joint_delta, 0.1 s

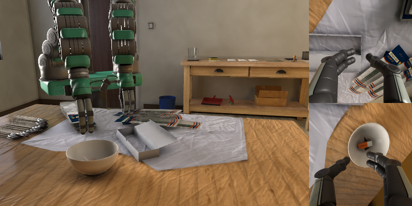R joints -25 20 23 10 -22 19 -1, 822 -300 819, 28 -3 -96, 95 -16 28, 39, tips 0 -34 146, 12 22 147, -12 22 147. L joints -40 19 10 13 -12 23 18, 673 -94 808, 0 0 -100, -99 15 0, 24, tips 0 22 146, 12 -20 147, -12 -20 146. Camera 1560 -514 1080, -82 51 -24, 53 85 -1

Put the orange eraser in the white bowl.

R515470517545374455560487t500512500i500498500m500498500 L500504500502502493505501t500500500i500500500m500500500
